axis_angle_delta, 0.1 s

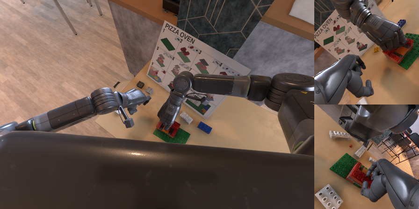R 242 -37 57, 0 1 -100, -91 42 0, 8, tips 18 30 107, 18 62 108, 7 44 68, -10 42 60, -21 40 54. L 289 105 92, 0 0 -100, -71 70 0, 22, tips 16 -21 107, 17 -72 108, 6 -44 74, -10 -40 66, -21 -39 59. Base. Head 5 66. Camera 55 6 692, 39 3 -92, 9 -100 0

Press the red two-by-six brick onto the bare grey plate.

right position: -0.1 0.0 -0.3; rotation: -0.70 0.70 0.13 0.3; gripper: 0.5; thumb: 0.0 0.1 -0.1; index: 0.1 -0.3 -0.1; middle: 0.0 0.0 0.0; ring: -0.1 0.0 0.0; little: 0.0 0.0 0.0
left position: 0.0 0.0 0.0; index: 0.0 0.0 0.0; middle: 0.0 0.0 0.0; ring: 0.0 0.0 0.0; little: 0.0 0.0 -0.1
base: 0.0 0.0 0.0
